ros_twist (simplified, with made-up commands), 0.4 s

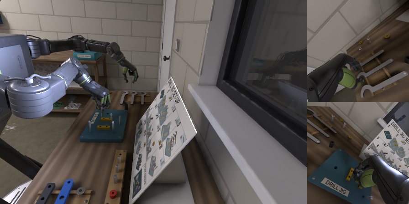R 447 13 96, 0 -1 -100, 100 1 0, 3, tips 15 38 124, 24 54 126, 6 57 126, -10 42 57, -22 42 51. L 560 344 124, 0 0 -100, -100 -1 0, 26, tips 15 -26 124, 24 -67 126, 6 -68 126, -10 -40 66, -21 -39 60. Base. Camera 638 -717 478, 7 90 -43, 100 -5 6

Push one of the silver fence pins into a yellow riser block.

right_twist: {linear: {x: 0.007, y: 0.007, z: -0.011}, angular: {x: 0.03, y: -0.08, z: -0.01}}
right_gripper: {position: 0.000}
right_thumb: {thumb_x: 0.000, thumb_y: 0.000, thumb_z: 0.000}
right_index: {index_x: 0.000, index_y: 0.000, index_z: 0.000}
right_middle: {middle_x: 0.000, middle_y: 0.000, middle_z: 0.000}
right_ring: {ring_x: 0.000, ring_y: 0.000, ring_z: 0.000}
right_little: {little_x: 0.000, little_y: 0.000, little_z: 0.000}
left_twist: {linear: {x: 0.000, y: 0.000, z: 0.000}, angular: {x: 0.00, y: 0.00, z: 0.00}}
left_gripper: {position: 0.026}
left_thumb: {thumb_x: 0.000, thumb_y: 0.000, thumb_z: 0.000}
left_index: {index_x: 0.000, index_y: 0.000, index_z: 0.000}
left_middle: {middle_x: 0.000, middle_y: 0.000, middle_z: 0.000}
left_ring: {ring_x: 0.000, ring_y: 0.000, ring_z: 0.000}
left_little: {little_x: 0.000, little_y: 0.000, little_z: 0.000}
cmd_vel: {linear: {x: 0.000, y: 0.000}, angular: {z: 0.000}}
